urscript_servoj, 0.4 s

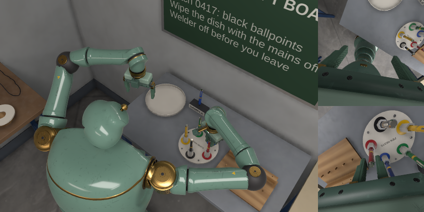R joints 109 76 -102 122 125 -106 -64, 394 -351 997, 0 0 -100, 59 81 0, 23. L joints 130 11 -91 89 -98 117 -141, 412 -1 1201, 0 0 -100, 0 -100 0, 110. Torso joints 323. Base. Camera -318 -401 2166, 56 24 -79, 36 -93 -3
servoj([1.8965, 1.3179, -1.7797, 2.1266, 2.1821, -1.8504, -1.1201]) # right
rq_move(203) # right
servoj([2.2607, 0.1966, -1.5931, 1.5530, -1.7107, 2.0470, -2.4522]) # left
rq_move(0) # left
set_torso([0.323])
set_base([0.000, 0.000, 0.0000])

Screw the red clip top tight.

servoj([1.7994, 1.3221, -1.6696, 2.1249, 2.1889, -1.8855, -1.9588]) # right
